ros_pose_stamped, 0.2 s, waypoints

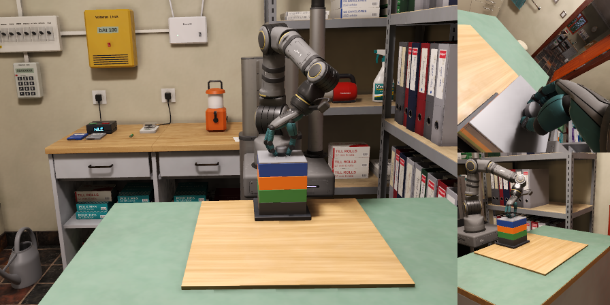R 404 2 173, 0 1 -100, 1 -100 -1, 20, tips 13 23 104, 18 55 104, 4 56 105. Base. Camera 1548 -87 467, -97 -4 -25, -4 100 -3
pose: {position: {x: 0.4040, y: 0.0017, z: 0.1725}, orientation: {x: -1.000, y: -0.004, z: -0.002, w: 0.003}}
gripper: {position: 0.0202}
thumb: {thumb_x: 0.0132, thumb_y: 0.0227, thumb_z: 0.1038}
index: {index_x: 0.0182, index_y: 0.0553, index_z: 0.1045}
middle: {middle_x: 0.0038, middle_y: 0.0556, middle_z: 0.1046}
base: {forward: 0.0000, left: 0.0000, turn_left: 0.000}

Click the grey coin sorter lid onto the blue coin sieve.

pose: {position: {x: 0.4036, y: 0.0022, z: 0.1743}, orientation: {x: -1.000, y: -0.004, z: -0.001, w: 0.001}}
gripper: {position: 0.0257}
thumb: {thumb_x: 0.0133, thumb_y: 0.0197, thumb_z: 0.1038}
index: {index_x: 0.0181, index_y: 0.0576, index_z: 0.1045}
middle: {middle_x: 0.0038, middle_y: 0.0586, middle_z: 0.1046}
base: {forward: 0.0001, left: 0.0000, turn_left: 0.000}
